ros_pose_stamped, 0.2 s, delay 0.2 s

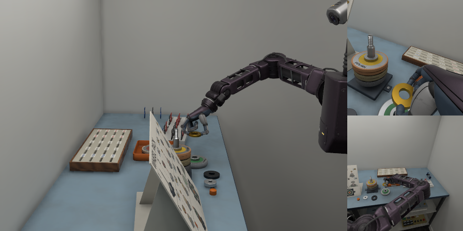R 527 -165 1010, -7 46 -89, 99 16 0, 24, tips 13 15 90, 13 65 91, 5 37 54, -8 34 49, -18 33 44. Base. Camera 385 1322 1492, 14 -95 -26, -99 -15 2
pose: {position: {x: 0.5272, y: -0.1651, z: 1.0105}, orientation: {x: -0.631, y: -0.738, z: -0.157, w: 0.181}}
gripper: {position: 0.0237}
thumb: {thumb_x: 0.0133, thumb_y: 0.0145, thumb_z: 0.0905}
index: {index_x: 0.0133, index_y: 0.0645, index_z: 0.0914}
middle: {middle_x: 0.0052, middle_y: 0.0370, middle_z: 0.0541}
ring: {ring_x: -0.0082, ring_y: 0.0336, ring_z: 0.0491}
little: {little_x: -0.0177, little_y: 0.0331, little_z: 0.0440}
base: {forward: 0.0000, left: 0.0000, turn_left: 0.000}

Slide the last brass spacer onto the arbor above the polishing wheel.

pose: {position: {x: 0.5419, y: -0.1199, z: 1.0865}, orientation: {x: -0.595, y: -0.767, z: -0.145, w: 0.190}}
gripper: {position: 0.0089}
thumb: {thumb_x: 0.0140, thumb_y: 0.0230, thumb_z: 0.0885}
index: {index_x: 0.0143, index_y: 0.0562, index_z: 0.0886}
middle: {middle_x: 0.0052, middle_y: 0.0375, middle_z: 0.0533}
ring: {ring_x: -0.0083, ring_y: 0.0346, ring_z: 0.0480}
little: {little_x: -0.0177, little_y: 0.0341, little_z: 0.0438}
base: {forward: 0.0000, left: 0.0001, turn_left: 0.000}
